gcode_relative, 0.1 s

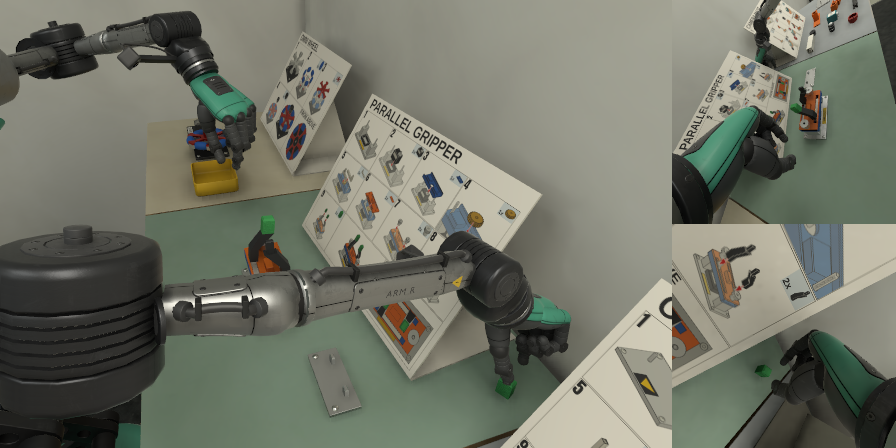R 751 -290 881, 10 -23 -97, 90 43 -1, 15, tips 15 26 124, 16 67 125, 6 44 74, -10 41 66, -21 39 60. L 456 141 1014, 2 -3 -100, -56 83 -3, 12, tips 15 -28 124, 15 -66 125, 6 -44 74, -10 -40 66, -22 -39 60. Base. Camera 406 -578 1342, 27 79 -55, 95 -31 2

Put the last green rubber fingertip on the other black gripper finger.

T1 G91 G1 X0.0 Y0.1 Z-1.0 A0.0 B0.0 C0.0 S14.8
T2 G91 G1 X-6.0 Y18.4 Z-3.7 A0.2 B-0.2 C4.9 S11.8
